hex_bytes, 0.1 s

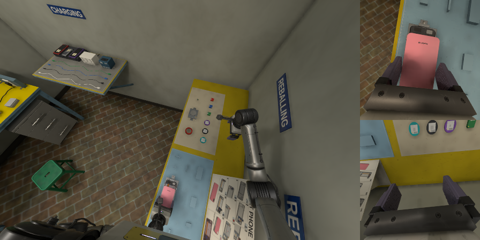R 300 659 257, -1 100 1, 19 -1 98, 94. L -88 861 -126, 17 80 58, 96 0 -29, 75. Base. Camera 1799, 0 90 44, 100 0 0

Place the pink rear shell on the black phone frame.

80080080080080080000081C7FD82F80080080038C800800800
